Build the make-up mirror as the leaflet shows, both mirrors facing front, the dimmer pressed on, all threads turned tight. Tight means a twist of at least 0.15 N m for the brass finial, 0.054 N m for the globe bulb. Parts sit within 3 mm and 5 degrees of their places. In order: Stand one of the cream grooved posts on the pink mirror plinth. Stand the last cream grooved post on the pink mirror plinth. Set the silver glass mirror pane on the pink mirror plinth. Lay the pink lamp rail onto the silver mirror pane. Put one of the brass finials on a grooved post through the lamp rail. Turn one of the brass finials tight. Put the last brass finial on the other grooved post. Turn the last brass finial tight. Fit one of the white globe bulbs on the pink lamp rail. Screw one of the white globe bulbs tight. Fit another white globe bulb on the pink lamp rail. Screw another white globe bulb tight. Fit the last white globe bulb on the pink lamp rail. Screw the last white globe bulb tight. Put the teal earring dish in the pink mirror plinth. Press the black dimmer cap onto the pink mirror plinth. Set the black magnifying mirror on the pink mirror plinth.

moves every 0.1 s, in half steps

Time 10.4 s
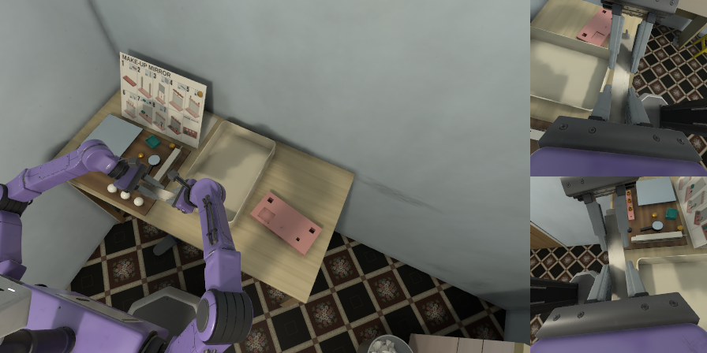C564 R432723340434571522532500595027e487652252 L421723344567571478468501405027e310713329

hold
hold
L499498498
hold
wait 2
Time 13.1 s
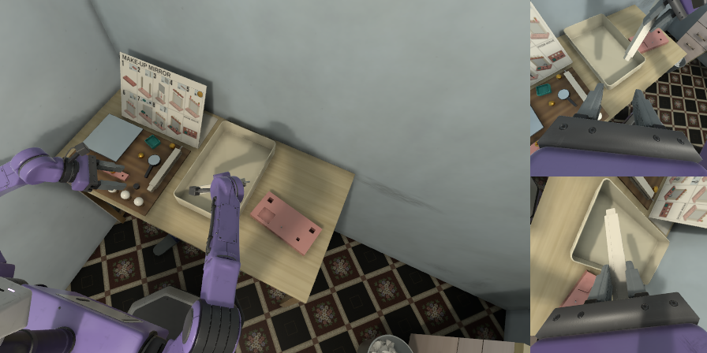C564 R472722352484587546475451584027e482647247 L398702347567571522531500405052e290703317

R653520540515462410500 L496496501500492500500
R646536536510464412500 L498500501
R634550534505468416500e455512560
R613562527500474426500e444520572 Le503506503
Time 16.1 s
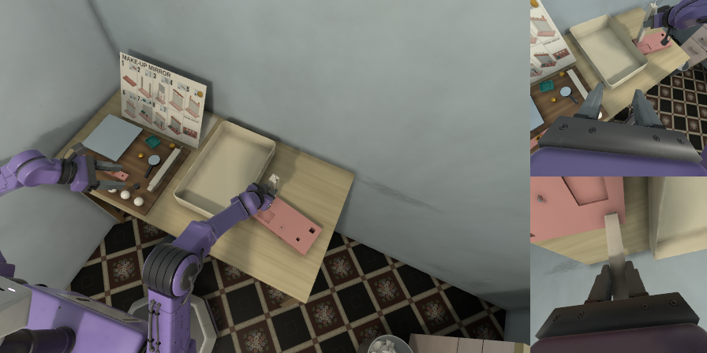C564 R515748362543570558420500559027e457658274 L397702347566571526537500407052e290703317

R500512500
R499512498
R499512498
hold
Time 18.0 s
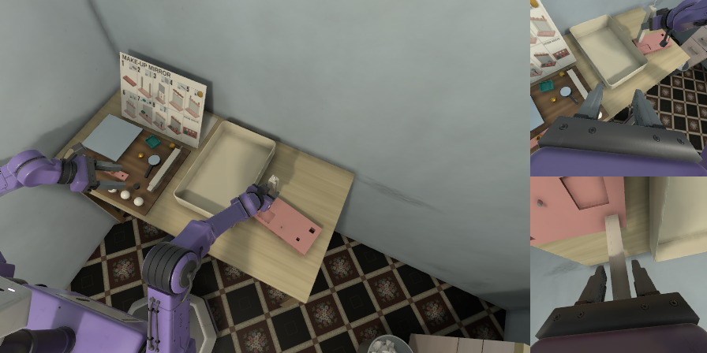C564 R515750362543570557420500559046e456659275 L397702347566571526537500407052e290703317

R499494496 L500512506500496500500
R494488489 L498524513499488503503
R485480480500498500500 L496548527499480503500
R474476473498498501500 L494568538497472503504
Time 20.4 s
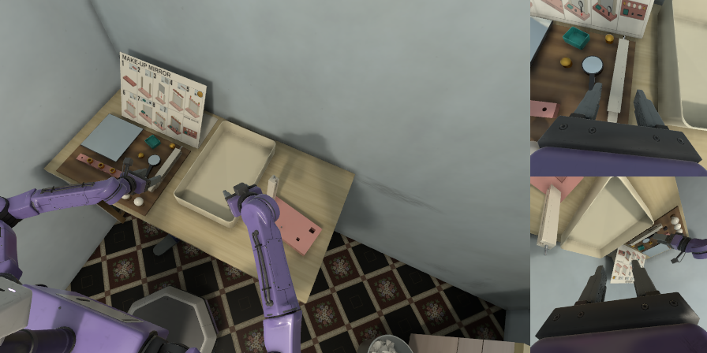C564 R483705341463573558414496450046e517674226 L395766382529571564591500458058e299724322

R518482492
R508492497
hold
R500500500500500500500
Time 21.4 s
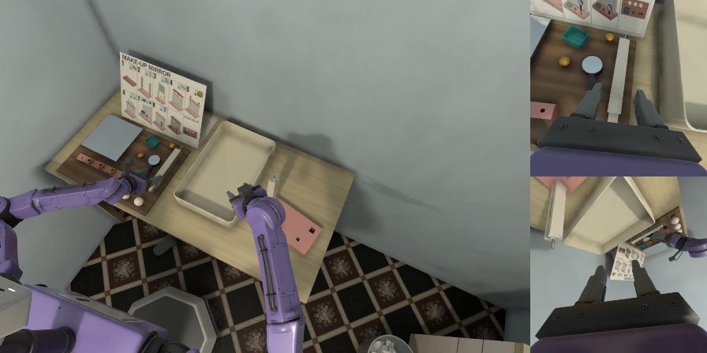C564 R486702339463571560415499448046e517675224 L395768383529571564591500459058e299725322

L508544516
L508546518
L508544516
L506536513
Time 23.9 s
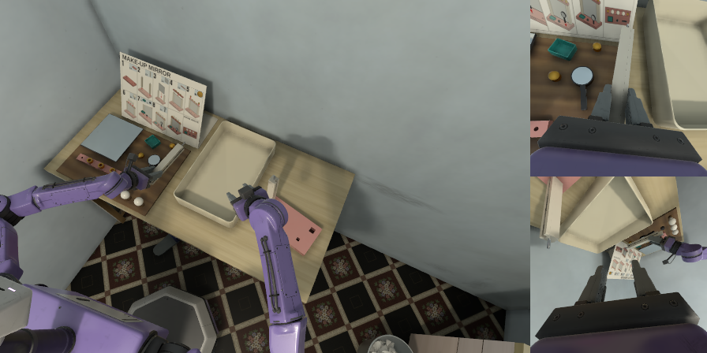C564 R486703339458568560418500443047e519678223 L401762384541569560583499444027e300723323

R504532486522468509500 L573414435514578485500
R505542484527460512500 L587420421521590480500
R504550480535454515500 L595430412527596474500
R503556478539450516503 L597436407532596470500e499510498
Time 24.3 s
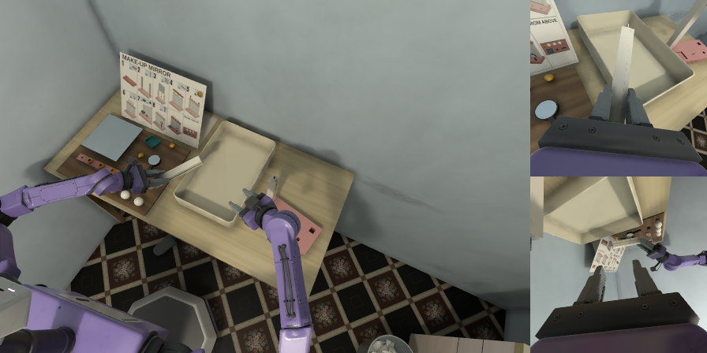C564 R487711336439554558434506425052e523689221 L416748370575556536542501409027e297721321

R497560478544450518500 L593442407536592464500e513530502
R489560481547452520500 L589446408539586459500e529552505
R476558485547456520500 L586448411542580451500
R464554489547458520500 L582450412543574447500
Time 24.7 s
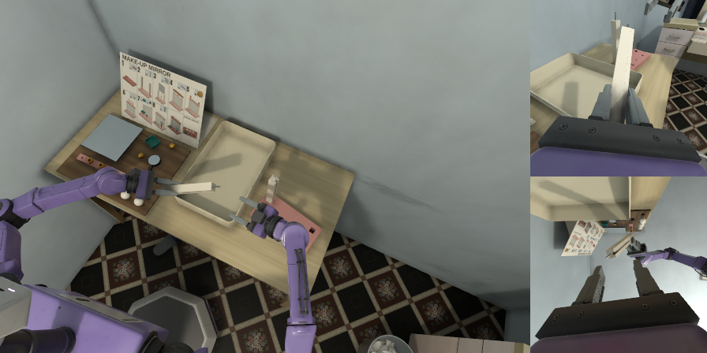C564 R485720333420534550454520414052e525698221 L430740356594534505499517402027e301728322

R447550495546464518500 L572454420541564446500
R435544501544468518500 L560460429537556447500
R424538507540474518500 L545468446529542456500
R423530510533478516500 L529478462522530465500
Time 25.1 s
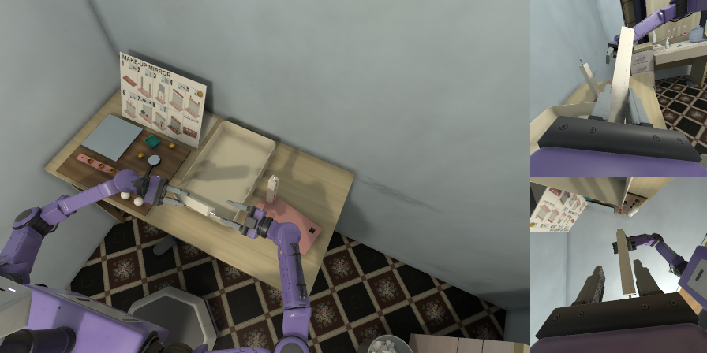C564 R475728332409512539468539414052e525702230 L441733343596507475474543413027e314744321

R428522512525484512500 L516488480512516479500
R436516511518490509500
R451508511512494504500
R464506506508496504500 L499498498502500499500
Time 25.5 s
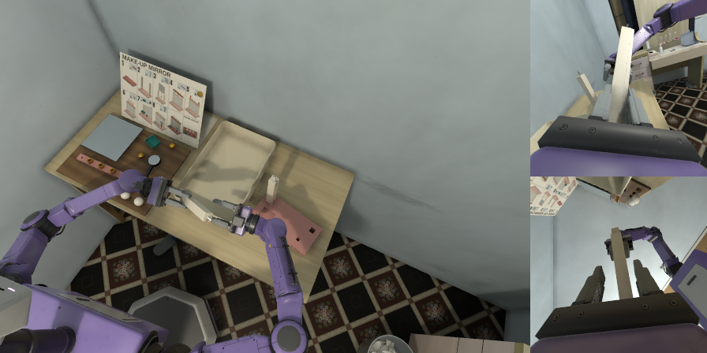C564 R462732335405501532473549417052e524704238 L443731340595500468473550418027e318748320

R480502505
hold
L500500500
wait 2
R494500500
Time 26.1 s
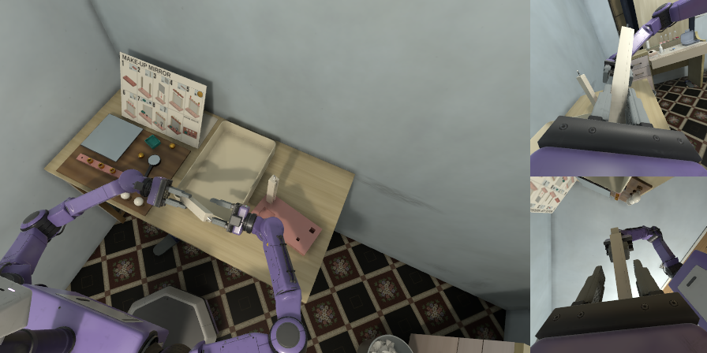C564 R461732335405500531473549417052e524705239 L443731340595500468473551418027e318747320

R486500503499502498500
R473498507501502497500
R462498511
R453498512
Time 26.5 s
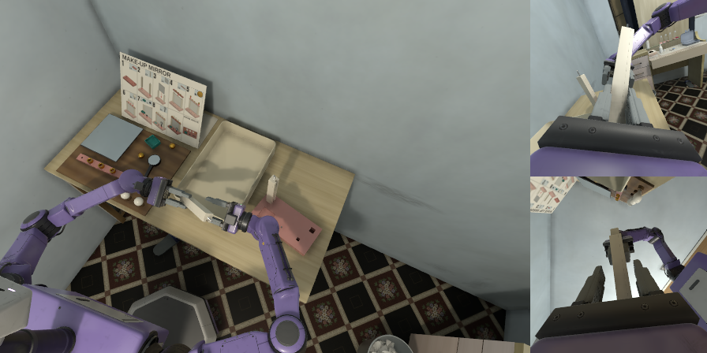C564 R456732337405501532473550418052e523704241 L443731340595500468473550418027e318747320

R452500514502502499500
R454500514
R460500512
R469500509
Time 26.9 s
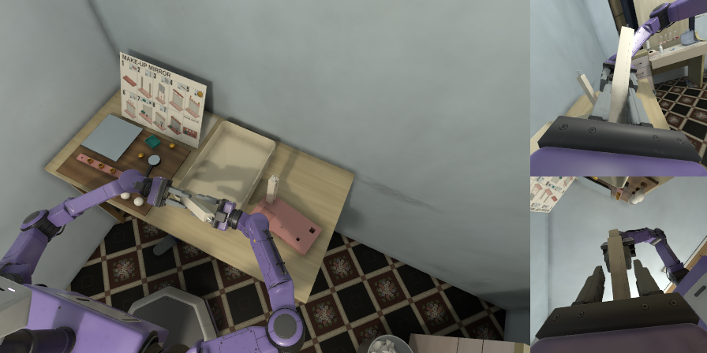C564 R448732339405501533472551418052e522704244 L443731340595500468473550418027e318747320

R479500507
hold
R496500501
hold
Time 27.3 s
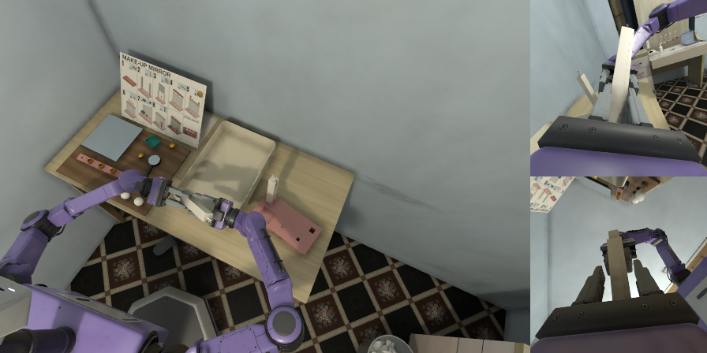C564 R446732340406501533472551419052e522704246 L443731340595500468473550418027e318747320

R500500500500500500460
R500500500500500500460
R500500500500500500469
hold
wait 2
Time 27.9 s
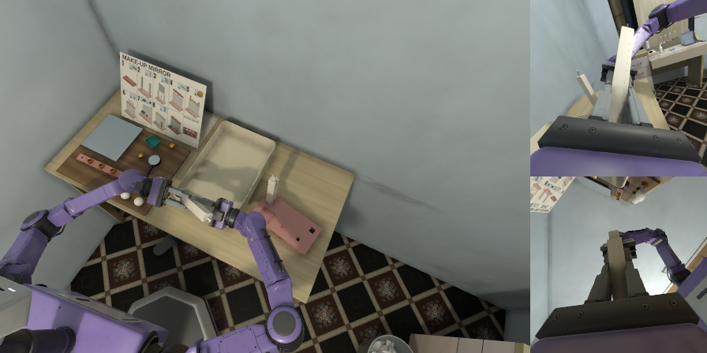C564 R446732340406501533472551419028e522704246 L443731340595500468472550418027e318747320

L500500500500500500525
hold
hold
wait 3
L492500501
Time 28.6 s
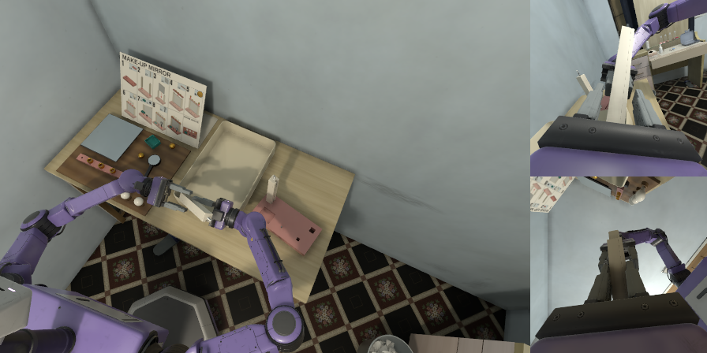C564 R446732340406501533472551419028e522704246 L443731340595500468472550418052e318747320

L482500504
L468500511
R499500498497500499500 L455500516499498503500
R504500488493504498500 L442502522498496505500
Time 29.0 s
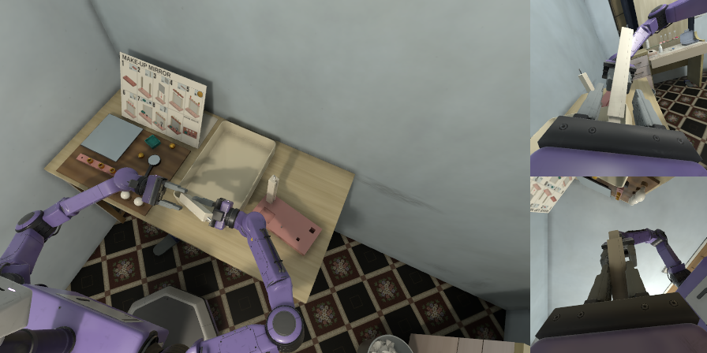C564 R446732340406501533472550418028e522704246 L438731342595500469473550418052e315747320

R513502476485510494500 L435508527494494513500e439464496
R531504460471522491500 L435516531487486524500e431448496
R552506448459532487500 L440524535482478534500e429436497
R577508442449542486500 L445532538477468544500
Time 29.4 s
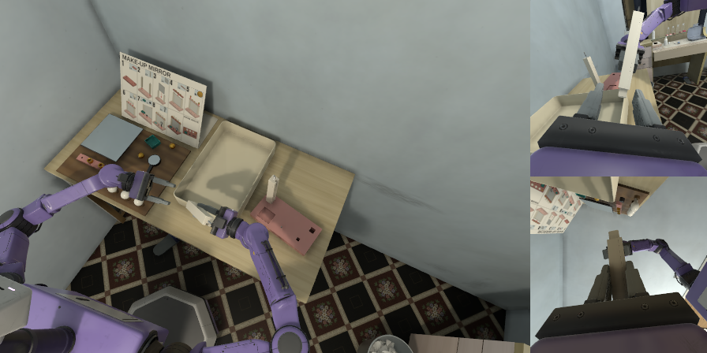C564 R452733333412514545463537415028e524701235 L427735348597512477474539412052e303740318

R595508440444548485500 L449538541473462550500
R607508448443554488500 L449540543471458550500
R613506459446556491500 L449542543470456548500
R619508471449560492500 L447542544471452546500
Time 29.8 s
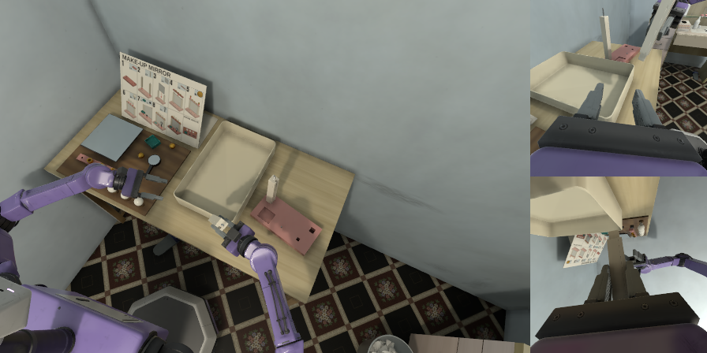C564 R471735324431537562438512423028e525706210 L418742355592539497489517402052e294727318

R636512478451568494500 L442544547472446548500
R655516482451576494500 L441544550474440547500
R666518485454582495500 L444540545476440542500
R668518491458584495500 L452532538480446534500
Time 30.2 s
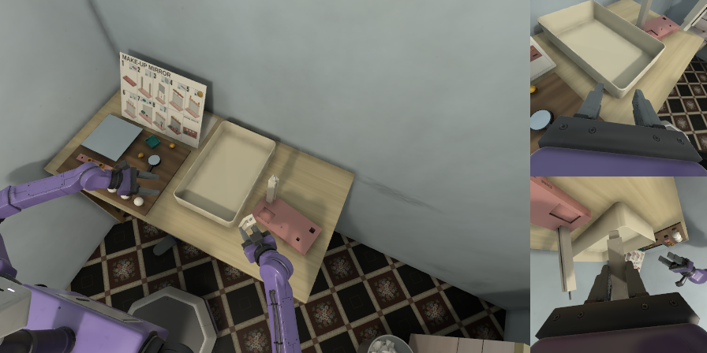C564 R497737321462558572410497456028e521720199 L408749363576563518521503402052e290717317

R668522497465584495500 L465522527485460524500
R666524504473584495500 L477514519491472516500
R665528511479584495500 L488508508
R662532516484582495500
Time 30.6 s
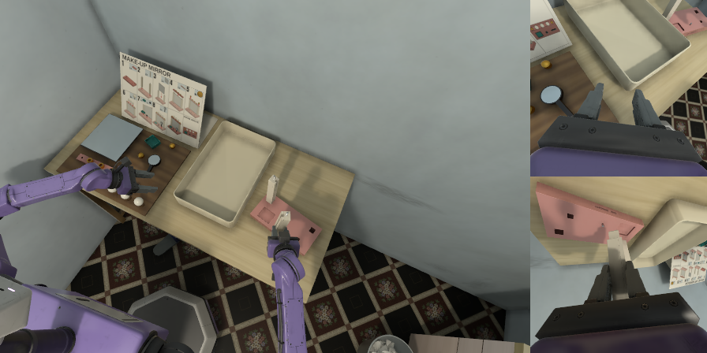C564 R525742322500570571400495505028e521717199 L404752367566570526537500407052e291715318

R656538524489580493500
R646544532493574492500
R627550537497564492500
R603548536500552494500
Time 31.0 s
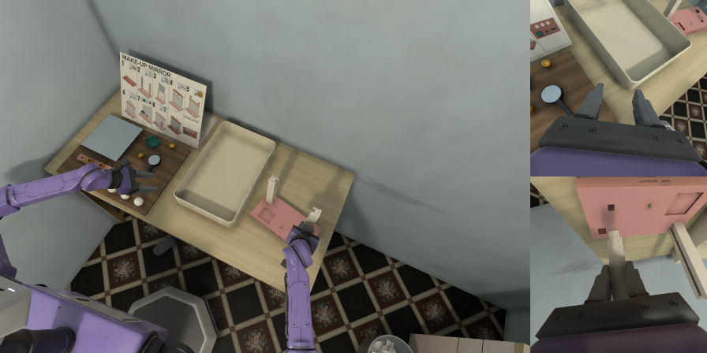C564 R547748326528572563410498543028e524707208 L404752367566570526537500407052e291715318

R574544531500538494500
R548538524501526496500
R525528512
R512518504499506498500 L500500500
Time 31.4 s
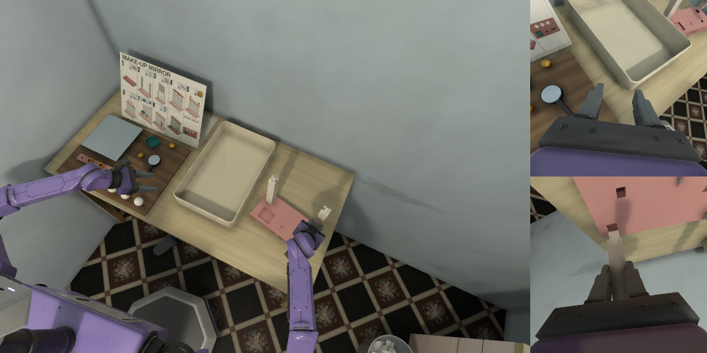C564 R557756331541571557419499559028e525701218 L404752367566570526537500407052e291715318

R504510501
R500506500
R500504500
hold
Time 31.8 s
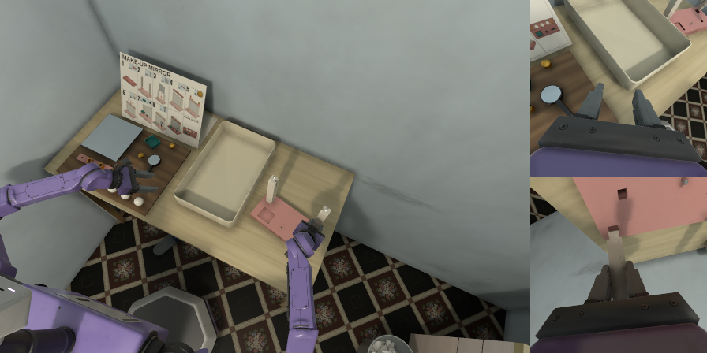C564 R558757331542571556419500559028e525701219 L404752367566570526537500407052e291715318

hold
hold
R499500498502500499500
R499504498503500497500
R497508497505500496500
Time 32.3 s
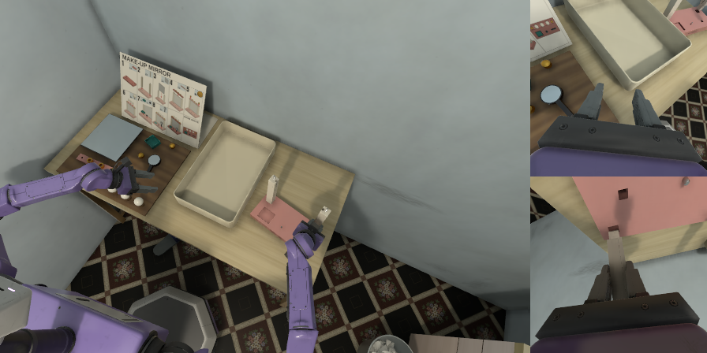C564 R558757331542571557419500559028e525701218 L404752367566570526537500407052e291715318

R497510499
R497512499
R500512500
R500514500
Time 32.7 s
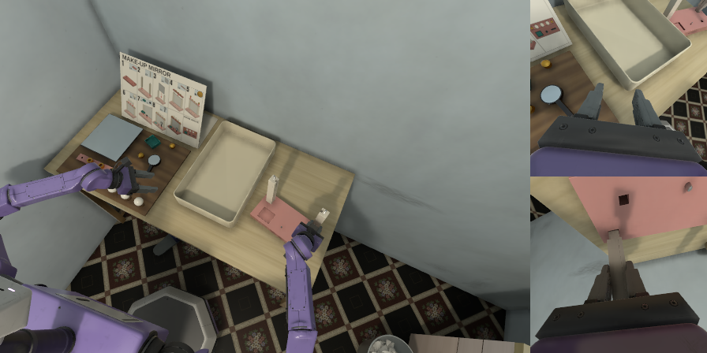C564 R558760331543570558419500559028e525702218 L404752367566570526537500407052e291715318

R500512500
R500512500
R500512500
R500514500
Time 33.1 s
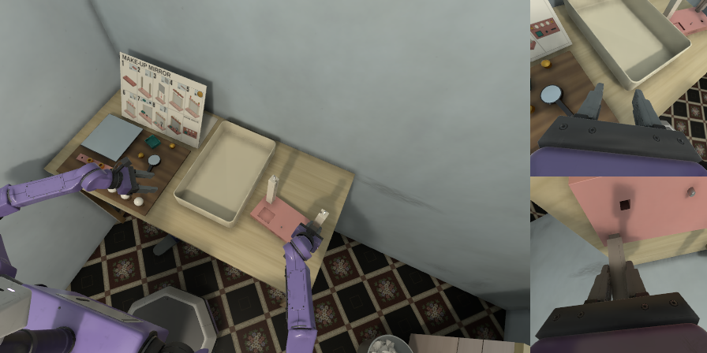C564 R557762331543569558419500559028e525702218 L404752367566570526537500407052e291715318

R500514500
R500514500
R500512500
R500512500
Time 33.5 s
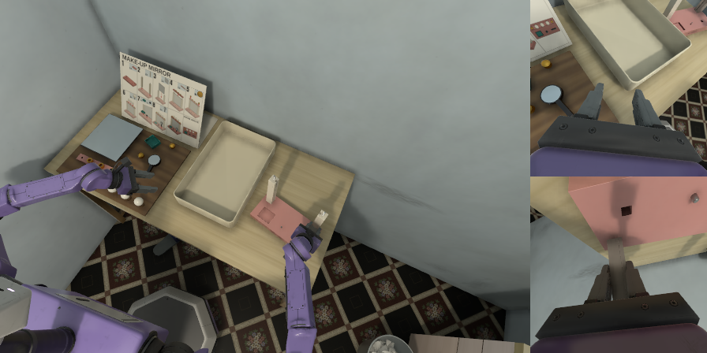C564 R558765331543569558419500559028e525702219 L404752367566570526537500407052e291715318

hold
hold
hold
R501502502
hold
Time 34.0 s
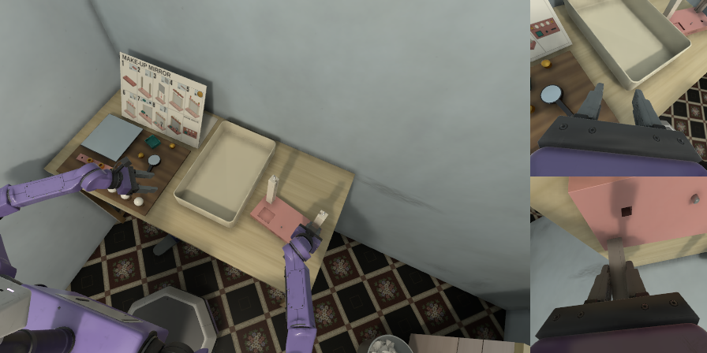C564 R558765331543569558419500559028e525702219 L404752367566570526537500407052e291715318

hold
hold
hold
R500500500
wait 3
R500500500500500500519
hold
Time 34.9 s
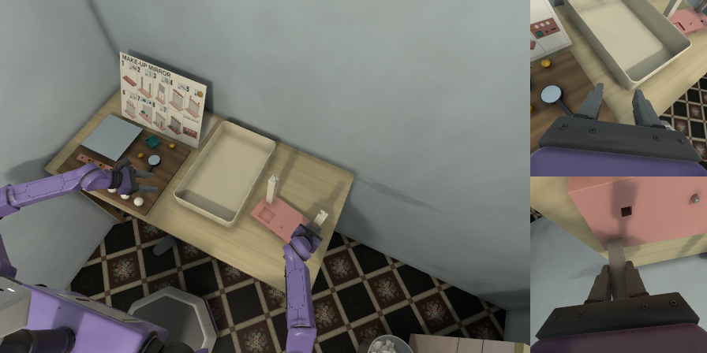C564 R558765331543569558419500559030e525702219 L404752367566570526537500407052e291715318

hold
hold
hold
hold
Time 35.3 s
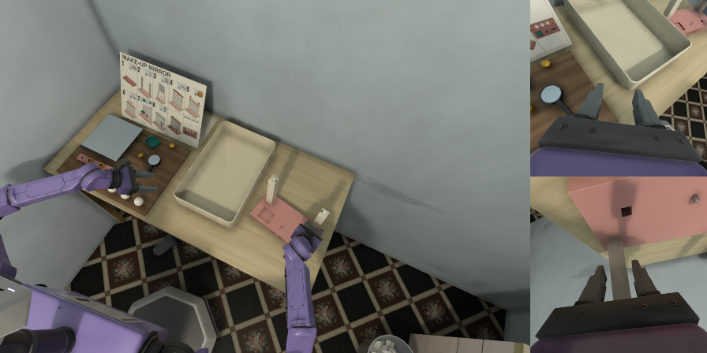C564 R558765331543569558419500559047e525702219 L404752367566570526537500407052e291715318

hold
hold
hold
R496496495 L500490500
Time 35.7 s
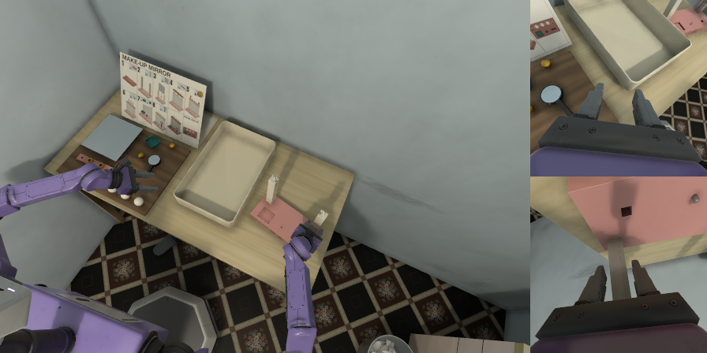C564 R558765331543569558419500559047e525702219 L404752367566570526537500407052e291715318

R492492490 L500480500
R485482482501500502500 L499460498
R481470475501500504500 L499444498
R473460471502500512500 L500424500
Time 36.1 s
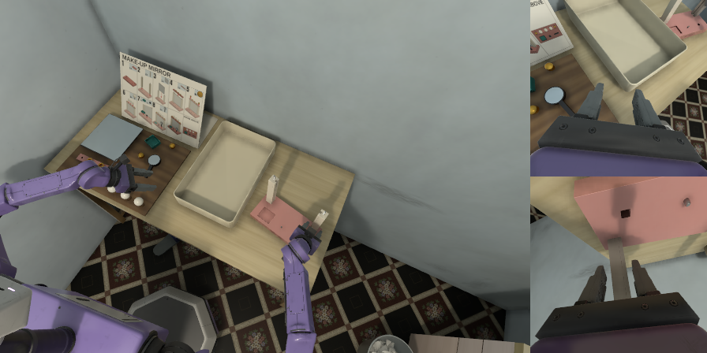C564 R555762328542570558419500559047e525704215 L404746367566570526537500407052e291713318

R469454472505500521500 L500414500
R463458479507500540500 L500414500
R457466487508500554500 L500426500
R451476494509500569500 L500444500
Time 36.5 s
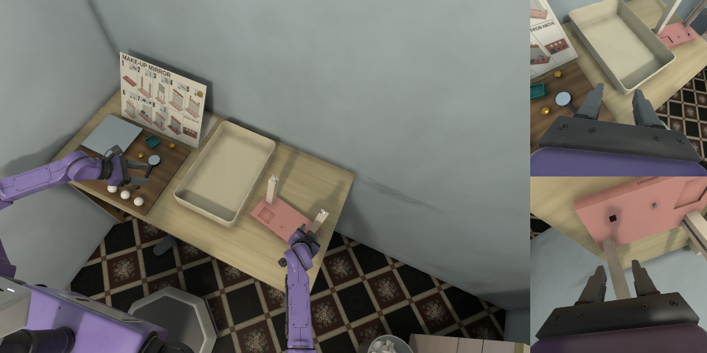C564 R550756324531574560421485559047e524708208 L404733366566570526536500407052e292708319

R449482499508500578500 L500462500
R447488499503500583500 L500480500
R447490499500500585500
R453494497495500578500
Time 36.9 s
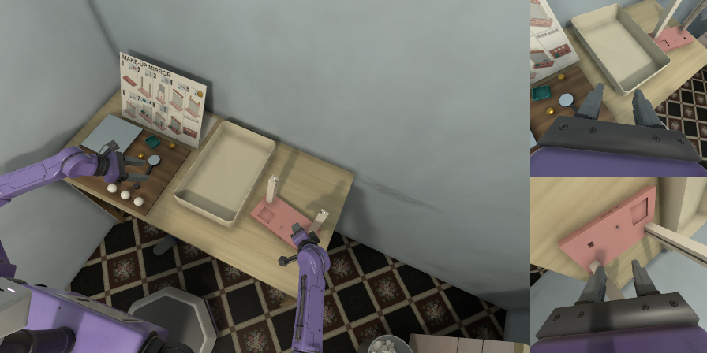C564 R541753324496578563436450558047e524708208 L404727366566570526537500407052e292706319

R461496499496500567500
R472496499496500550500
R480498498495500534500
R489498499496498518500
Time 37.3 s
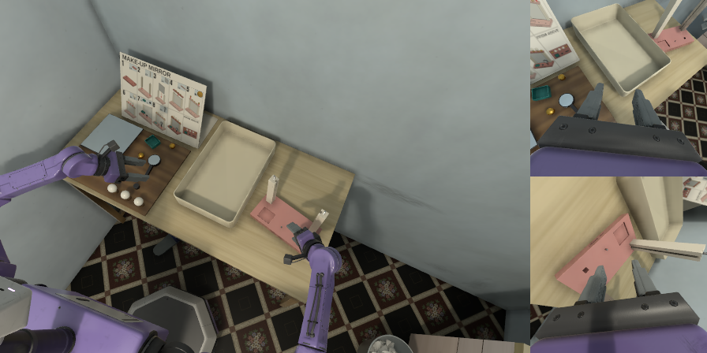C564 R534752323466572561461430560047e525705211 L404727366566570526537500407052e292706319

hold
R498500501 L500500500
hold
hold
R500496500 L500494500
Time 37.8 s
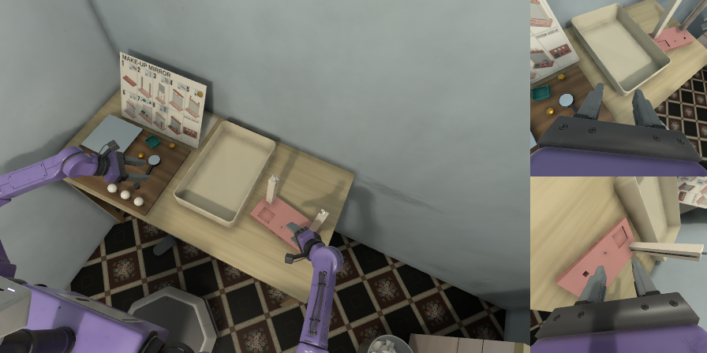C564 R534752323463571559463430561047e525704212 L404727366566570526536500407052e292706319

R500482500e499486498 L500482500e503488501
R500464500e499472498 L500464500e503472501
R499450498e499460496 L500450500e503460503
R499448498e499458498 L499450498e503454501
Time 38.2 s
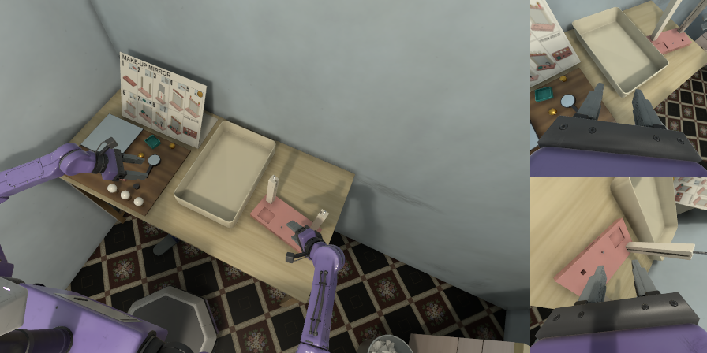C564 R534747323463571560463430561047e525701212 L404722366566570526536500407052e293703320

R499454498e499460498 L500454500e503456501
R500460500e500462500 L500460500e500460500
R501464502e500462500 L498462501e501464502
R500460500e500458500 L500460500e500460500
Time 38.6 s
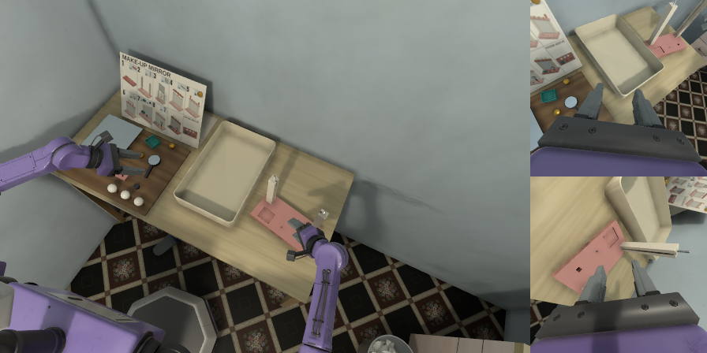C564 R534739323463571560463430561047e525694212 L404714366566570526536500407052e293695320

R500460500e500454500 L498460501e500456500
R500466500e500454500 L500468500e500458500
R500484500
hold
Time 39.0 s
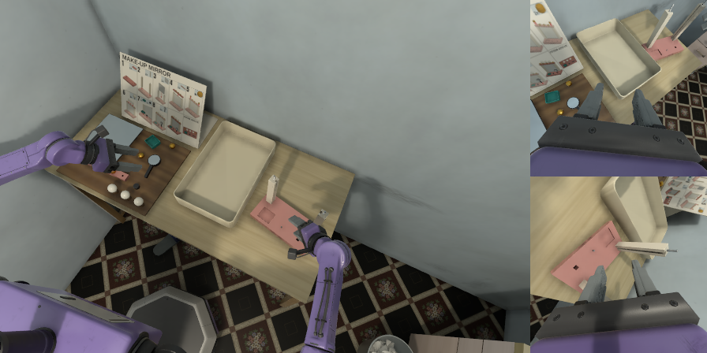C564 R534733323463571559463430561047e525686212 L404708366566570526536500407052e293688320

hold
hold
hold
hold
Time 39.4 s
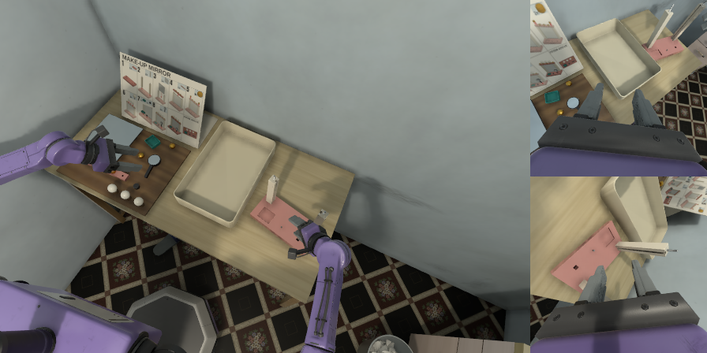C564 R534734323463571559463430561047e525686212 L404708366566570526537500407052e292689320

B500500498
B500500492
B500500482
B500500471
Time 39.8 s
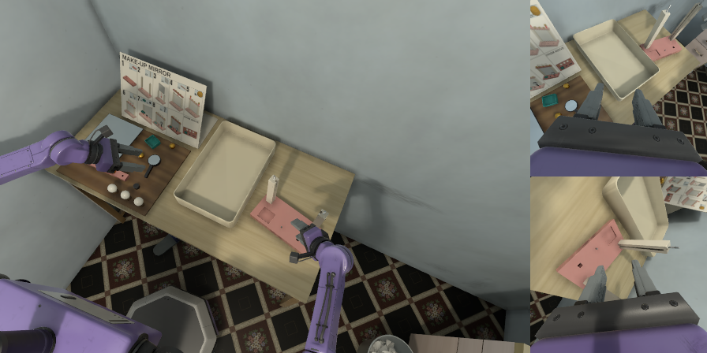C564 R537733319465571561465430562047e525686209 L408708366567570524534500406052e294689322

R503500497 B500500460
L504498499 B500500451
B500500442
R501498497500502500500 B500500434
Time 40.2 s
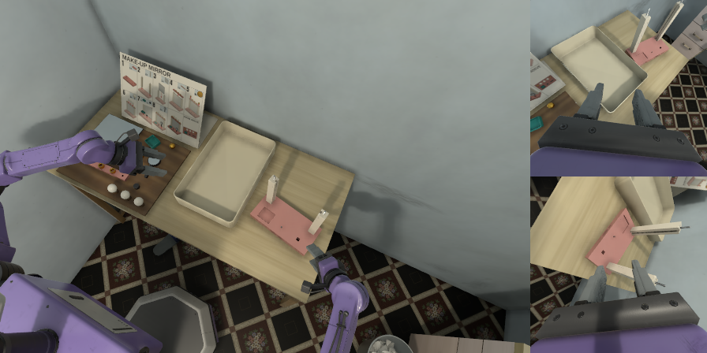C564 R547734300472571564472430566047e521686192 L425708363569570516522500402052e308689333

L502500499 B500500427
B500500422
R501500497 B500500419
B500500416
